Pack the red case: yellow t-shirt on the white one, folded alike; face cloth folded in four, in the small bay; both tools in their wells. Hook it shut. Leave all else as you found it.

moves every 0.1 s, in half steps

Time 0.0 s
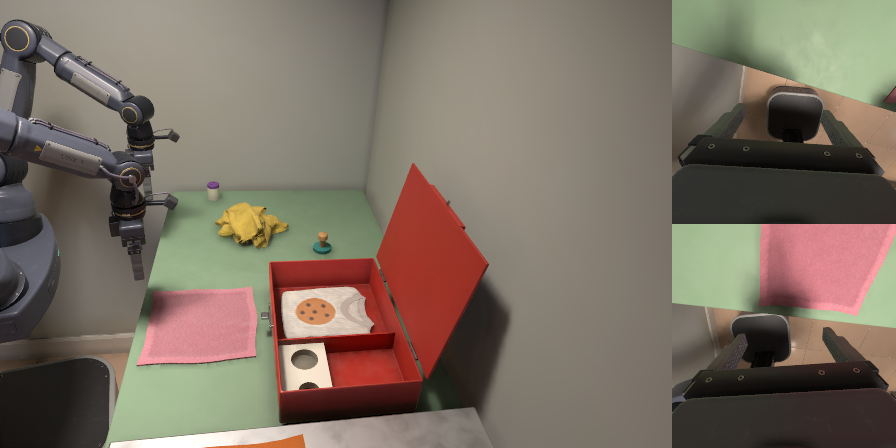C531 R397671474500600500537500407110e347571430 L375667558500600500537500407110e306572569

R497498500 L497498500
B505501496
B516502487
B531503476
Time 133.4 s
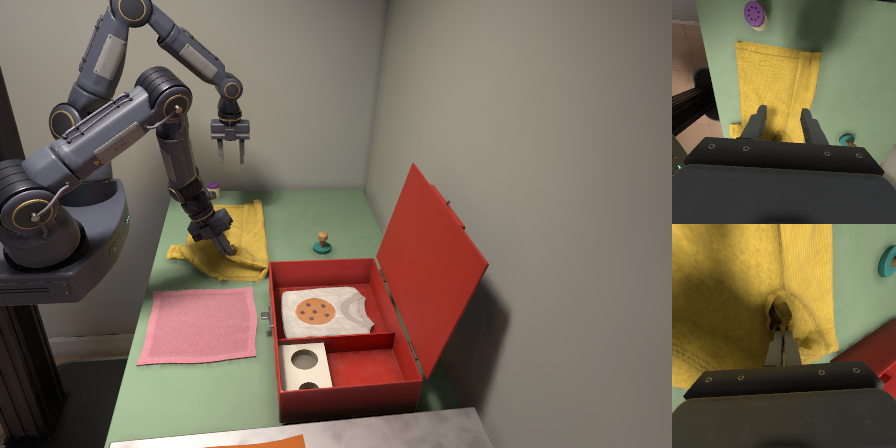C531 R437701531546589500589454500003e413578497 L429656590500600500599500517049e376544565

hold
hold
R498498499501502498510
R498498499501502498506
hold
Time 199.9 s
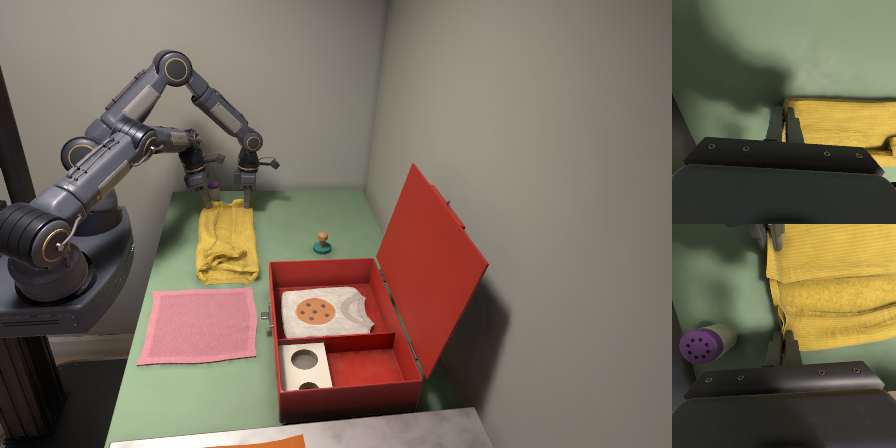C531 R408701598527596496515492401005e381617528 L437702604495599490517491402005e390587590

R501472480 L501470480
R504446461 L506444463
R507430451 L507430451
R506438453 L505436454
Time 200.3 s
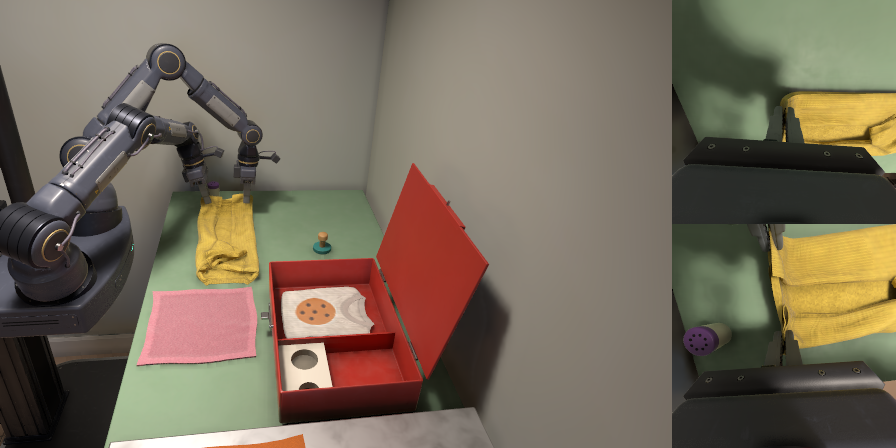C531 R408692592527596497515492401005e383605522 L438692598495599490517491402005e386581585

R508444454 L506442456503500500500
R506452453500500500500 L508450454
R506452450502500501500 L506454450503500500500
R506454450503500500500 L506454450504500498500
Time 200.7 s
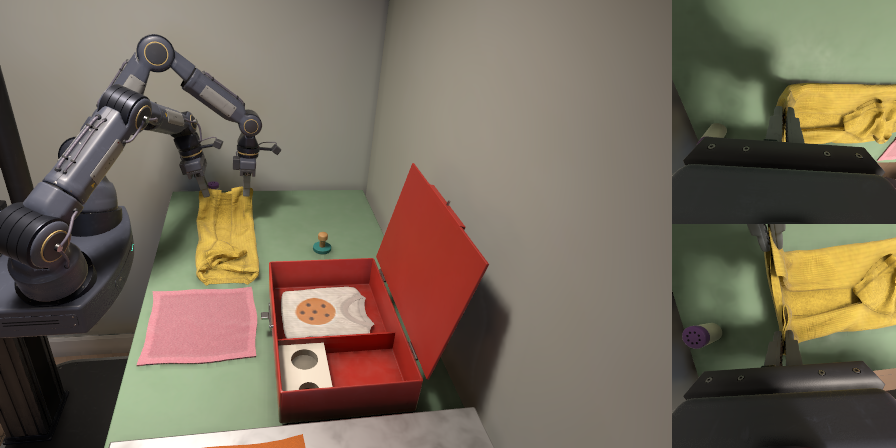C531 R410681582527596497515493401005e385592513 L440681588495600492517493402005e382575579

R506454450503500500500 L506452450
R507456451503498500500 L507454451503500500500
R509460450504498501500e516458445 L507462451506500500500
R507468448506498502500 L509470450508500499500
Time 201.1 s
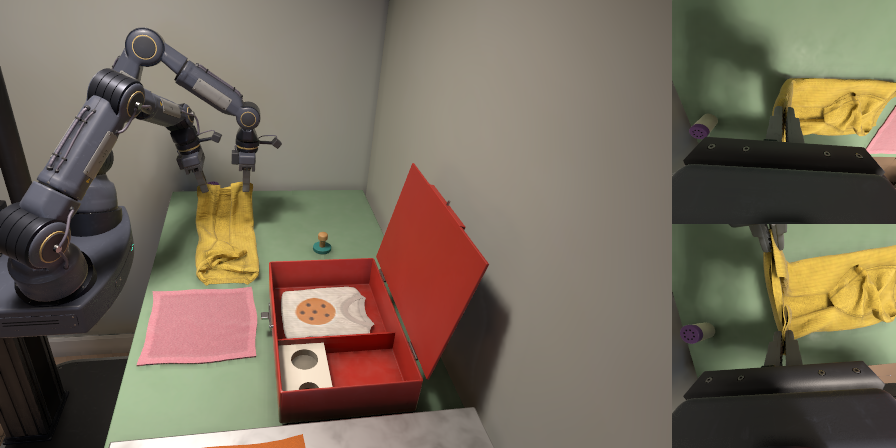C531 R412672572527596501516496401005e387581502 L442672578496600495517496402005e379570574

R507472448506498502500 L507472448508500499500
R506472450506498502500 L507472448507500501500
R506472450507498501500 L507472448506500500500
R507476448509498502500 L507476448508500499500
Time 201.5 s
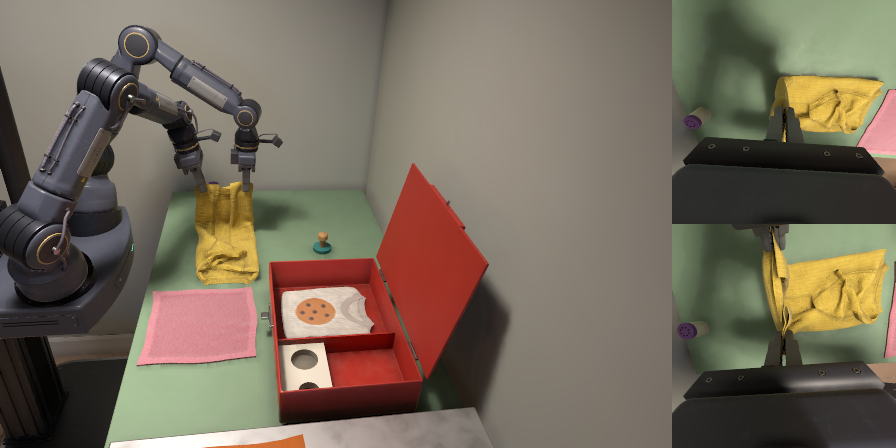C531 R414666561526597506518501402005e388573489 L443667567496600500517501401005e378568568

R508490441512498502500 L508490441513500500500
R510504433516496503500 L510504433516502503500
R510512430517496504500 L512512431519502503500
R509512434516496503500 L509512434517500501500e529512435
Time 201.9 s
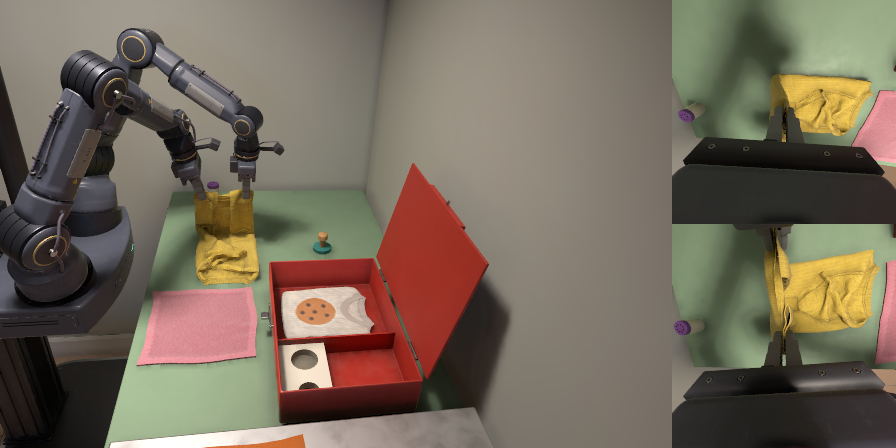C531 R416666548523596517520512403005e389567474 L446667553494599512516513402005e382569558

R503506460510496501500 L504506461510500501500
R500500484 L500500484
hold
L499500502
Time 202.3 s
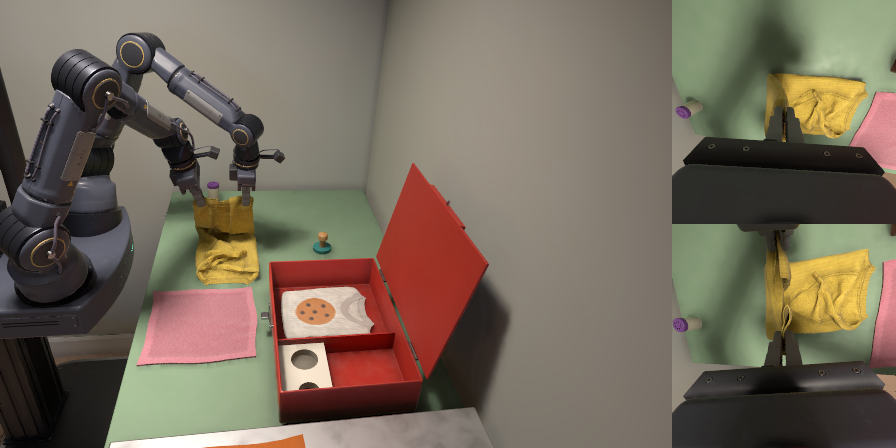C531 R417667543522595521522517404005e389566468 L447667548494599516516517403005e384570553

hold
hold
L498498499503500500500
hold
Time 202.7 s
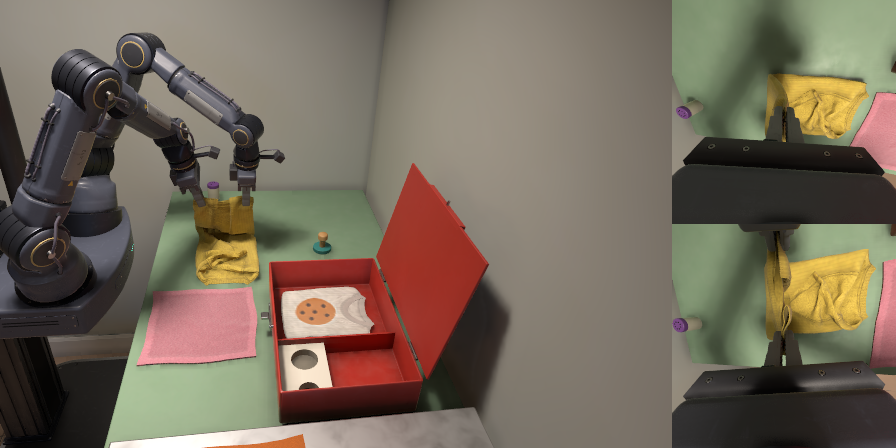C531 R417667543522595521521517404005e389566468 L447668548494598516516517403005e384570552

hold
R498502496 L500502497
R504516480504500501500 L503514481503500500500
R508530462507498501500 L507528461506500500500
